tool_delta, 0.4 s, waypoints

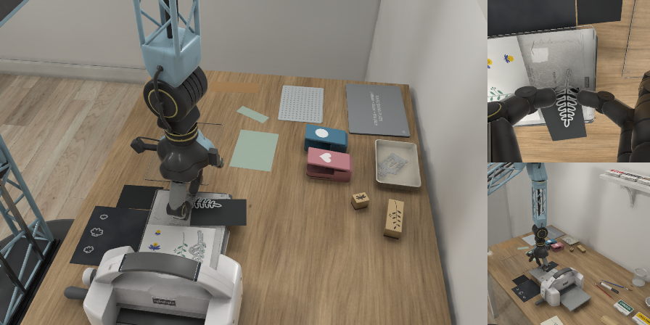R -121 724 627, -1 100 0, 24 0 97, 26, tips 0 -29 158, 30 109 169, 0 21 161, -30 114 166. Camera 1557, -1 70 71, 100 1 0

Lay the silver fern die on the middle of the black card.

R467492502500500478485t500503499i500504497m500495498r500500500
